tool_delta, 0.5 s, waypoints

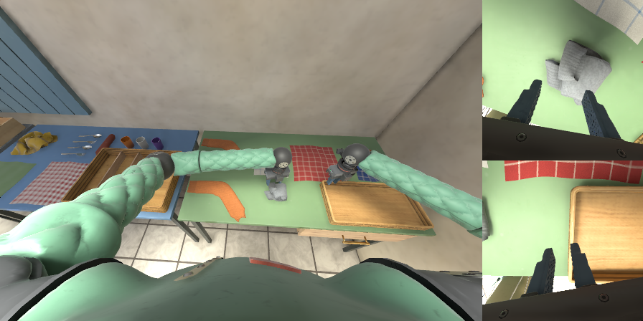R 447 696 403, 0 100 0, 98 0 18, 22. L 169 742 428, 0 100 0, 99 0 17, 56. Base. Head 0 52. Camera 1667, 0 79 61, 100 0 0

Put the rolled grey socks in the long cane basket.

R504480504500500502513 L556440485500500503500
